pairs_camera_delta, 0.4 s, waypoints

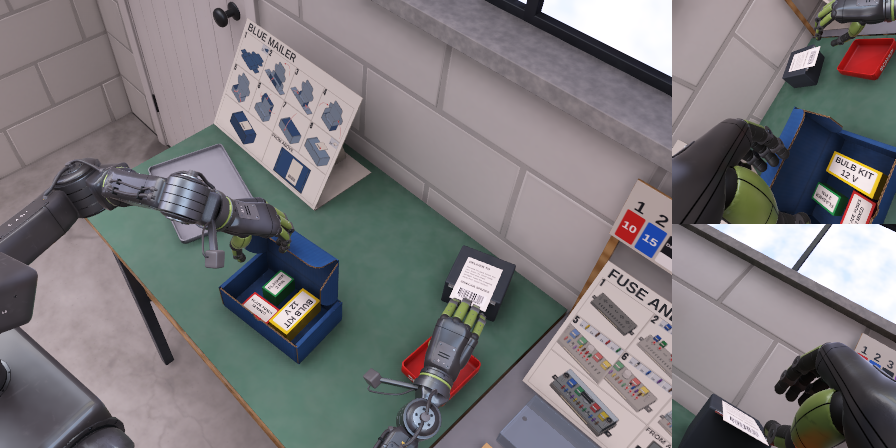R 227 173 1195, 41 -32 86, 21 -88 -43, 29, tips 15 25 124, 21 69 125, 4 69 125, -13 69 122, -27 71 109. L -134 48 1140, -4 52 85, -94 27 -20, 59, tips 15 -10 125, 21 -84 125, 4 -84 126, -12 -84 122, -27 -87 109. Base. Camera 2012, 0 -64 -77

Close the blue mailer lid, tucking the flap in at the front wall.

R: position x=+1 y=+0 z=+1 rotation rx=-0.1 ry=+0.0 rz=+0.0 grip=-1 thumb thumb_x=+0 thumb_y=+0 thumb_z=+0 index index_x=+0 index_y=+0 index_z=+0 middle middle_x=+0 middle_y=+0 middle_z=+0 little little_x=+0 little_y=+0 little_z=+0 | L: position x=+62 y=-48 z=+45 rotation rx=-10.5 ry=-17.6 rz=-19.3 grip=-1 thumb thumb_x=+0 thumb_y=+0 thumb_z=+0 index index_x=+0 index_y=+0 index_z=+0 middle middle_x=+0 middle_y=+0 middle_z=+0 ring ring_x=+0 ring_y=+0 ring_z=+0 little little_x=+0 little_y=+0 little_z=+0 | base forward=+0 left=+0 turn_left=+0.0
